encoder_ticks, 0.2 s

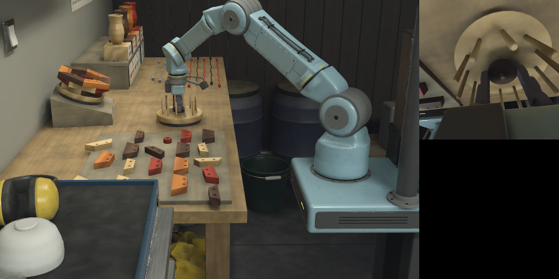R joints 35 50 -11 75 -9 66 -65, 532 -405 51, -1 0 -100, 1 -100 0, 43. Torso joints 498. Camera 429 1436 603, 0 -94 -34, -100 0 0
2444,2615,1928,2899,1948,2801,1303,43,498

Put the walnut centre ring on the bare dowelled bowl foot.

2444,2619,1929,2902,1952,2792,1305,33,498
